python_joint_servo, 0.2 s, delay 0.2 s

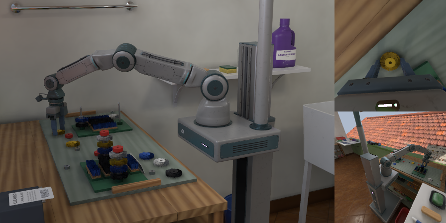R joints 24 66 -18 50 18 65 -2, 654 -359 908, 0 -1 -100, -60 -80 1, 57. Torso joints 575. Base. Camera 896 1451 1465, -38 -89 -26, -92 40 -2
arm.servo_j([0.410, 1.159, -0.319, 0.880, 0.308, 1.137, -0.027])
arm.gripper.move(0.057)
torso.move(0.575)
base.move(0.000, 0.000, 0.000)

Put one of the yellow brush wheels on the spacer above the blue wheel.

arm.servo_j([0.409, 1.112, -0.322, 0.903, 0.301, 1.160, -0.031])
arm.gripper.move(0.047)
